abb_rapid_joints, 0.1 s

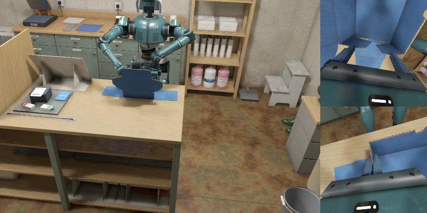R joints 87 18 -113 65 -56 94 -138, 428 -124 60, -62 1 -79, 2 100 0, 2. L joints 103 22 -119 86 108 -69 145, 492 105 105, -5 0 -100, -100 2 5, 102. Torso joints 440. Base. Camera 2370 313 1156, -83 -7 -56, -11 99 3
T_ROB_R: MoveAbsJ [86.6,18.5,-113.2,64.9,-55.5,94.5,-138.2], vmax, fine, tool0;
T_ROB_R: g_MoveTo 2.4;
T_ROB_L: MoveAbsJ [103.1,22.2,-119.2,85.9,107.9,-69.1,145.0], vmax, fine, tool0;
T_ROB_L: g_MoveTo 101.9;
Set_torso [439.8];
Set_base [0.0,0.0,0.0];

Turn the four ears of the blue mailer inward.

T_ROB_R: MoveAbsJ [86.4,18.1,-113.1,64.1,-55.4,94.5,-138.2], vmax, fine, tool0;
T_ROB_R: g_MoveTo 0.0;
T_ROB_L: MoveAbsJ [103.3,23.5,-120.8,90.3,103.7,-64.9,149.0], vmax, fine, tool0;
Set_base [-0.1,0.1,0.0];
